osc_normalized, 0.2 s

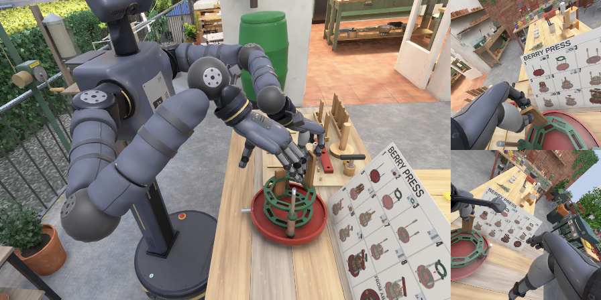R 538 -290 387, 0 0 -100, 100 0 0, 96, tips 15 -12 123, 21 106 124, 4 106 125, -13 107 122, -28 104 102. L 627 -70 255, 11 -12 -99, -83 -56 -3, 5, tips 16 -35 124, 24 -54 126, 7 -55 125, -10 -43 56, -22 -42 51. Base. Camera 598 -703 745, -28 75 -59, 95 28 -10

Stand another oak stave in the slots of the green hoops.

[0.000, 0.000, 0.000, 0.000, 0.000, 0.000, -1.00, 0.000, 0.000, 0.000, 0.000, 0.000, 0.000, 0.000, 0.000, 0.000, 0.000, 0.000, 0.000, 0.000, 0.000, 0.000, 0.006, 0.001, -0.056, 0.000, 0.000, 0.000, 1.00, 0.000, 0.000, 0.000, 0.000, 0.000, 0.000, 0.000, 0.000, 0.000, 0.000, 0.000, 0.000, 0.000, 0.000, 0.000, 0.000, 0.000, 0.000]
